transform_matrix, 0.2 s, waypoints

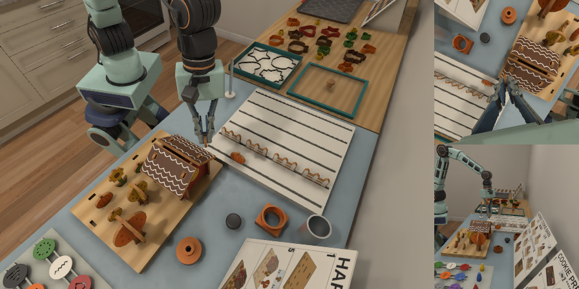R 408 -284 180, 5 -14 -99, -95 -31 -1, 7. Base. Camera 512 -628 609, -12 60 -79, 98 21 0
matrix: 0.310 -0.949 0.052 0.408 -0.939 -0.314 -0.138 -0.284 0.147 -0.006 -0.989 0.180; gripper: 0.007
base: 0.000 0.000 0.000

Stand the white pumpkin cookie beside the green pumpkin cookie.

matrix: 0.152 -0.988 0.021 0.363 -0.978 -0.153 -0.141 -0.281 0.143 0.001 -0.990 0.195
